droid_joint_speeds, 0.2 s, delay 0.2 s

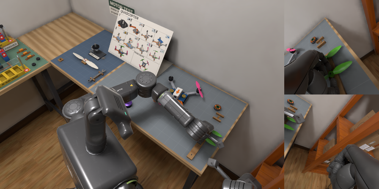R joints 116 89 -72 130 87 -90 43, 380 -361 166, 0 0 -100, 100 -5 0, 0, tips 21 44 80, 18 48 125, 6 43 74, -10 40 66, -22 39 60. L joints 102 -3 -95 83 57 -93 101, 525 -107 7, 0 0 -100, -97 -24 0, 12, tips 18 -28 107, 17 -66 108, 6 -43 74, -10 -40 66, -21 -39 60. Torso joints 188. Base. Camera -11 -362 935, 37 54 -76, 82 -57 0

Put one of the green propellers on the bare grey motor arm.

[0.00, 0.00, 0.00, 0.00, 0.00, 0.00, 0.00, 1.00, 0.000, 0.000, 0.000, 0.000, 0.000, 0.000, 0.000, 0.000, 0.000, 0.000, 0.000, 0.000, 0.000, 0.000, 0.000, 0.00, 0.00, 0.00, 0.00, 0.00, 0.00, 0.00, 0.92, 0.000, -0.020, 0.000, 0.003, 0.019, -0.001, 0.000, 0.000, 0.000, 0.000, 0.000, 0.000, 0.000, 0.000, 0.000, 0.000, 0.000, 0.000, 0.00]
